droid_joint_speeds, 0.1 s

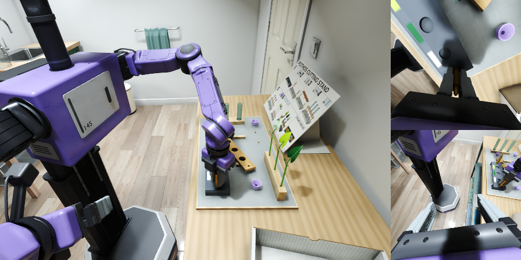R joints 120 93 71 109 96 130 -146, 345 -329 1106, -31 69 -66, 83 54 17, 94. L joints 98 12 67 79 79 84 104, 527 4 896, 0 -1 -100, 91 -42 0, 17. Torso joints 761. Base. Camera 642 -479 1449, -29 77 -57, 95 31 -6

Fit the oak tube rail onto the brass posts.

[0.00, 0.00, 0.00, -0.01, 0.00, 0.00, -0.01, 0.00, 0.02, -0.06, -0.05, -0.03, -0.03, 0.00, -0.31, 1.00, 0.000, 0.000, 0.000, 0.00]
